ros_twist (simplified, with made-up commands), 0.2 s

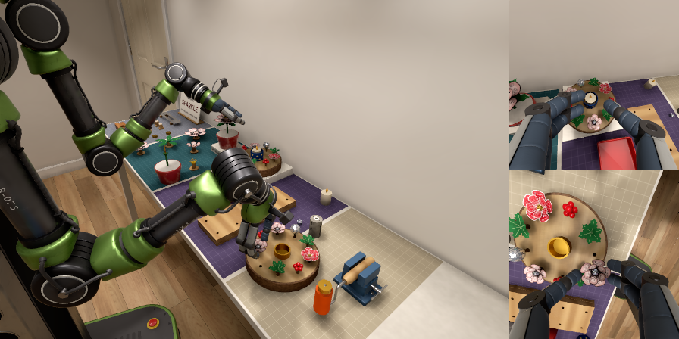R 479 -209 100, 0 0 -100, -80 -59 0, 36, tips 0 -26 145, 12 27 147, -12 26 147. L 576 248 232, 76 4 -64, 6 -100 0, 26, tips 0 22 146, 12 -21 147, -12 -21 146. Base. Camera 301 -690 597, 29 81 -50, 94 -34 -1

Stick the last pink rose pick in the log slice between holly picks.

right_twist: {linear: {x: 0.002, y: 0.001, z: -0.026}, angular: {x: 0.00, y: 0.00, z: 0.00}}
right_gripper: {position: 0.021}
right_thumb: {thumb_x: 0.000, thumb_y: 0.000, thumb_z: 0.000}
right_index: {index_x: 0.000, index_y: 0.000, index_z: 0.000}
right_middle: {middle_x: 0.000, middle_y: 0.000, middle_z: 0.000}
left_twist: {linear: {x: 0.000, y: 0.000, z: 0.000}, angular: {x: 0.00, y: 0.00, z: 0.00}}
left_gripper: {position: 0.027}
left_thumb: {thumb_x: 0.000, thumb_y: 0.000, thumb_z: 0.000}
left_index: {index_x: 0.000, index_y: 0.000, index_z: 0.000}
left_middle: {middle_x: 0.000, middle_y: 0.000, middle_z: 0.000}
cmd_vel: {linear: {x: 0.000, y: 0.000}, angular: {z: 0.00}}
